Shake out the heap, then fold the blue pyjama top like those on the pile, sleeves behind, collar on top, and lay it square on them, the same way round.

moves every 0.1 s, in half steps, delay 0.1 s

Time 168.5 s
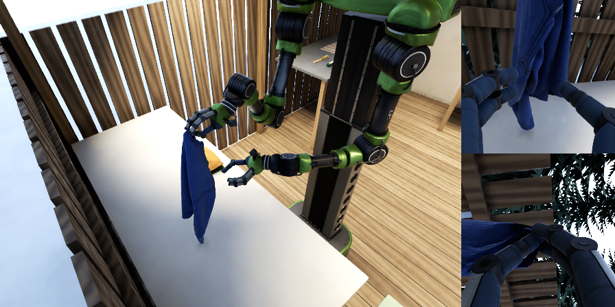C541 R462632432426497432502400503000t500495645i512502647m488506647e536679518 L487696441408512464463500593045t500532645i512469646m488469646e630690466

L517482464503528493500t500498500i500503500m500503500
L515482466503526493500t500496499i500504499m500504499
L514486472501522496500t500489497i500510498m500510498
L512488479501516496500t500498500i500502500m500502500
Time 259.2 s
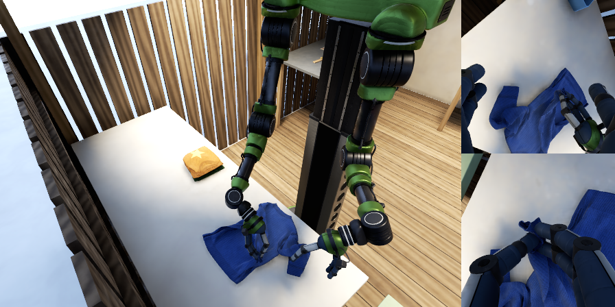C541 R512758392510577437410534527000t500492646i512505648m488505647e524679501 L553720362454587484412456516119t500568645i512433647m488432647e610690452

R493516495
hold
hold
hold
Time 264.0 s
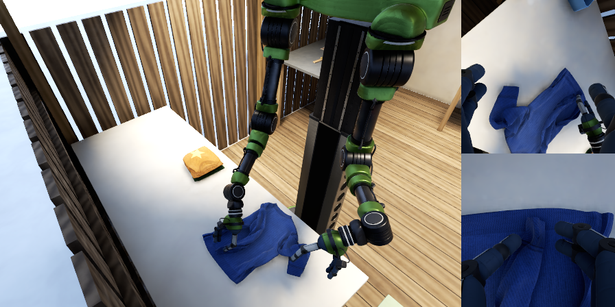C541 R476771414453582468440496580038t500472645i512527646m488527647e528684513 L553720362454587484412456516119t500568645i512433647m488432647e610690452

R494442518500528480500
R491450516502532479500
R489456517502536479500
R487460517502536479500
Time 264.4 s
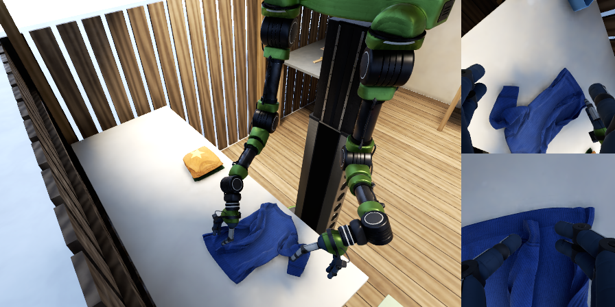C541 R475762417459587474452503587038t500472645i512527646m488527647e530686517 L553720362454587484412456516119t500568645i512433647m488432647e610690452

R488462519501538477500
R486464519501538477500
R486466519502538479500
R483468518502536479500
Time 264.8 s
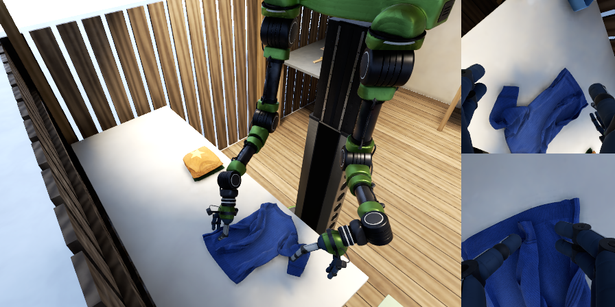C541 R473756419465592483471506595038t500472645i512527646m488527647e530686518 L553720362454587484412456516119t500568645i512433647m488432647e610690452

R483472518502536479500
R483474518502536479500
R484476520502536479500
R482476520502538479500
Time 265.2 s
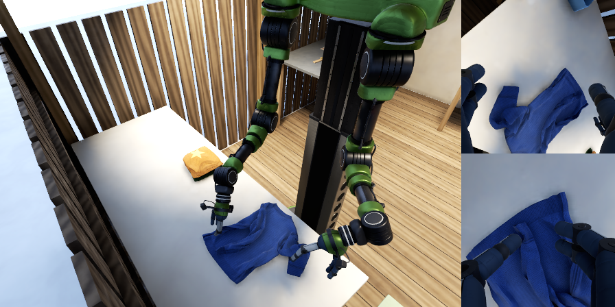C541 R470752422473596490490508599038t500472645i512527646m488527647e529686518 L553720362454587484412456516119t500568645i512433647m488432647e610690452

R480480523502538479500
R480482523502538479500
R480484523502536479500
R478486521502536479500
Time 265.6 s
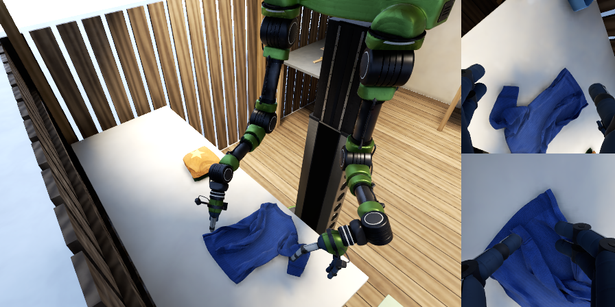C541 R467749425483598495512507599038t500472645i512527646m488527647e528685517 L553720362454587484412456516119t500568645i512433647m488432647e610690452

R478488521502536479500
R478492521504534479500
R480494521502532481500
R481494518503526485500
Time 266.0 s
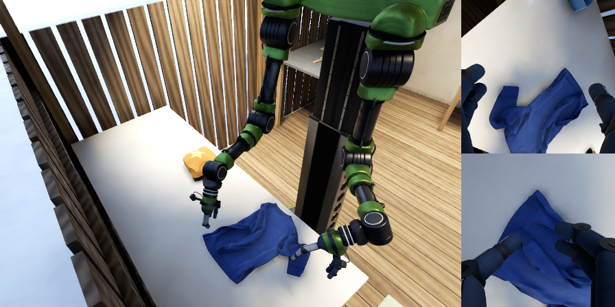C541 R465748428492600498529504596038t500472645i512527646m488527647e525684515 L553720362454587484412456516119t500568645i512433647m488432647e610690452

R487496515502520489500
R492498512501512494500
hold
hold
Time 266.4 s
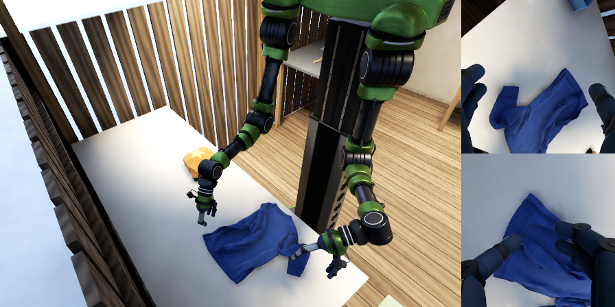C541 R462747430500600500541500591038t500472645i512527646m488527647e523684514 L553720362454587484412456516119t500568645i512433647m488432647e610690452

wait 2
R500502502 L500502502
R500514502e497514497 L500514502e500516498
R500532502e497532497 L500532502e500534498
R500552502e497548497 L502552502e500550500
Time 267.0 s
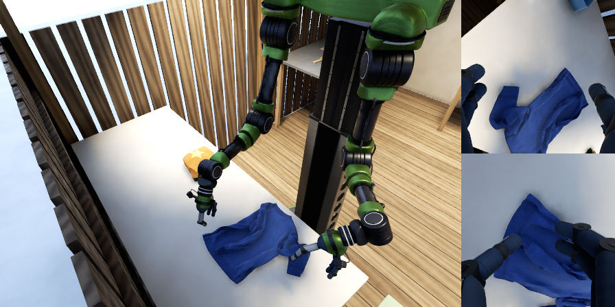C541 R462748431500600500541500591038t500472645i512527646m488527647e523684514 L553721362454587484412456516119t500568645i512433647m488432647e610690452

R500564502e497556497 L502564502e500556500
R500564502e497556497 L502564502e500558500
R502562502e498556498 L501562504e500558500
R502558502e498556498 L501556504e500558500
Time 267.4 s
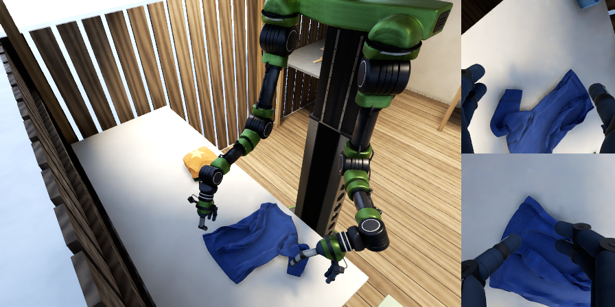C541 R462755431500600500541500591038t500472645i512527646m488527647e523692514 L553728362454587484412456516119t500568645i512433647m488432647e610698452

R502554502e498556498 L501552504e500558498
R500544502e500558498 L500542502e499558496
Re498542498 L500526502e499542496
hold
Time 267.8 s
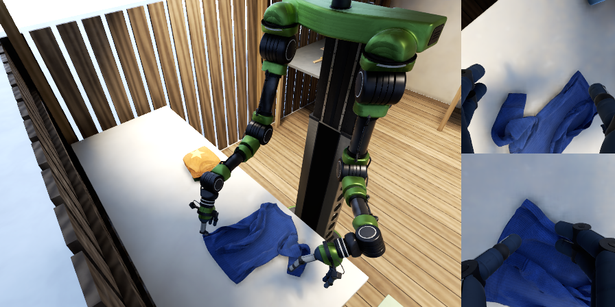C541 R462766430500600500541500591038t500472645i512527646m488527647e523701514 L553738362454587484412456516119t500568645i512433647m488432647e610707452

hold
hold
hold
hold
hold
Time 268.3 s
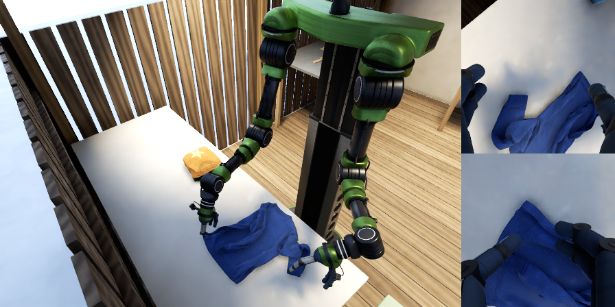C541 R462767430500600500541500591038t500472645i512527646m488527647e523704514 L553740362454587484412456516119t500568645i512433647m488432647e610710452

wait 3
R501504504500502500500
R501512504500504500500
R499520504500506500500
R498528502500508500500
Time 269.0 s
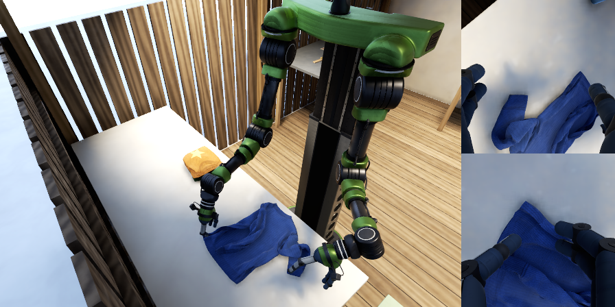C541 R462768431500600500542500591038t500472645i512527646m488527647e523704514 L553740362454587484412456516119t500568645i512433647m488432647e610710452

R497534503500510500500
R497540503500510500500
R498540502500508500500
R500536502
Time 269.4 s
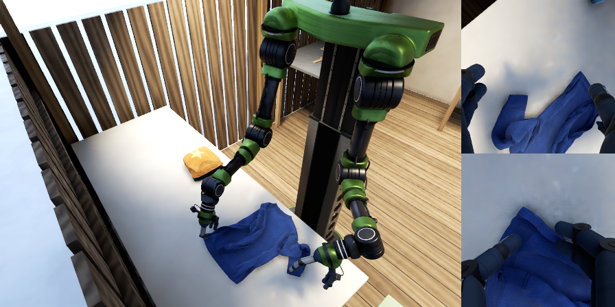C541 R461774431500600500547500589038t500472645i512527646m488527647e522703514 L553740362454587484412456516119t500568645i512433647m488432647e610710452

R500530502
R500524502
R500514502
hold
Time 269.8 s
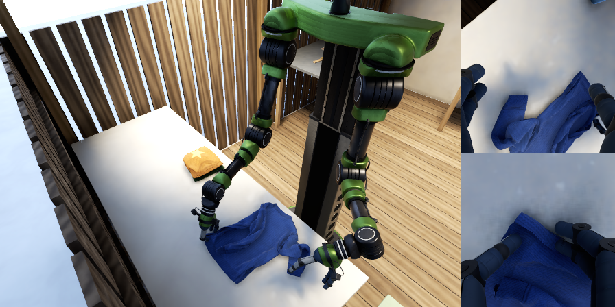C541 R461778431500600500548500588038t500472645i512527646m488527647e522703513 L553740362454587484412456516119t500568645i512433647m488432647e610710452

hold
hold
Rt500504500i500495500m500495500
hold
Rt500504500
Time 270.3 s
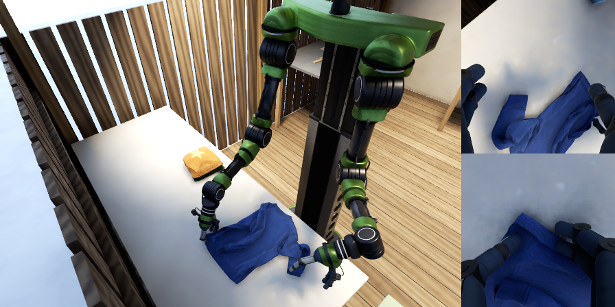C541 R461779431500600500548500588036t500473645i512526646m488526646e522703512 L553740362454587484412456516119t500568645i512433647m488432647e610710452

Rt500504500i500495500m500495500
Rt500504500
Rt500504500i500495500m500495500
Rt500504500i500495500m500496500
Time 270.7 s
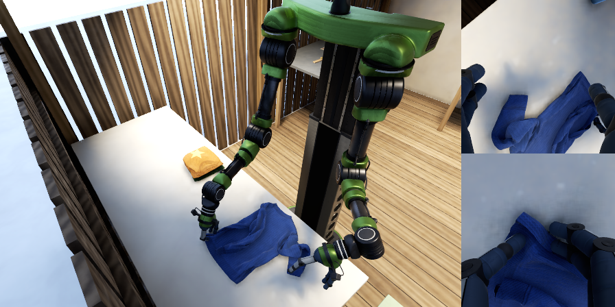C541 R461779430500600500548500588026t500478645i512520646m488521646e522703512 L553740362454587484412456516119t500568645i512433647m488432647e610710452

Rt500504500i500495500m500496500
Rt500504500i500495500m500496500
Rt500504500i500495500m500496500
Rt500504500i500495500m500496500
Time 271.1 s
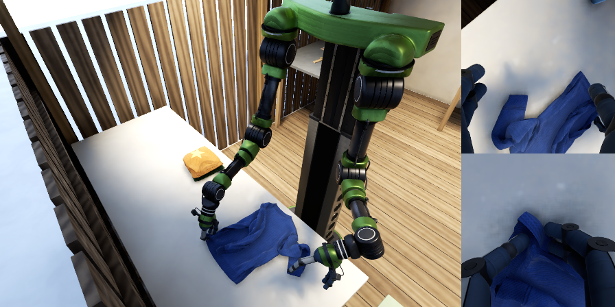C541 R461779430500600500548500588017t500482645i512515646m488517646e522703512 L553740362454587484412456516119t500568645i512433647m488432647e610710452

Rt500504500i500495500m500496500
Rt500504500i500495500m500496500
Rt500504500i500495500m500496500
Rt500504500i500495500m500495500
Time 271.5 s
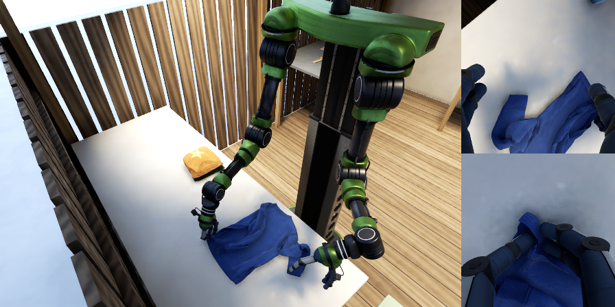C541 R461779430500600500548500588009t500486645i512510647m488513646e522703512 L553740362454587484412456516119t500568645i512433647m488432647e610710452

Rt500504500i500495500
Rt500504501i500495500m500495500
Rt500504501i500495500m500495500
Rt500499500m500495500
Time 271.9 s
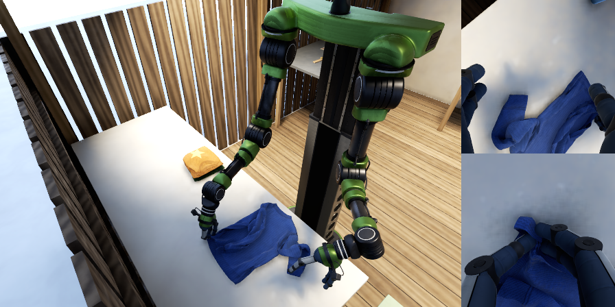C541 R461778430500600500548500588000t500490645i512505647m488509647e522703512 L553740362454587484412456516119t500568645i512433647m488432647e610710452

Rm500494500
Rt500500499m500493499
Rm500495499
Rt500511495i500490495m500492496
Rt500520490i500484491m500486492
Rt500525486i500479488m500482489
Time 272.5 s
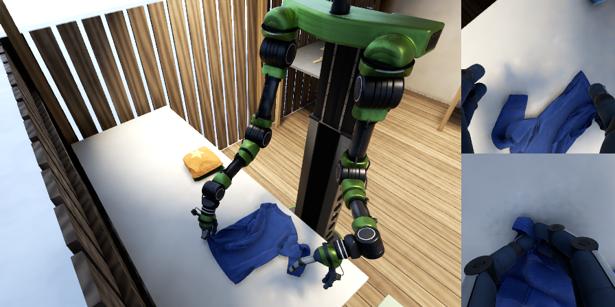C541 R461778431500600500548500588000t500488646i512502648m488504647e522703512 L553740362454587484412456516119t500568645i512433647m488432647e610710452

Ri500480489
Rm500483491
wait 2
R502496502500498500500
R502486500502494502500
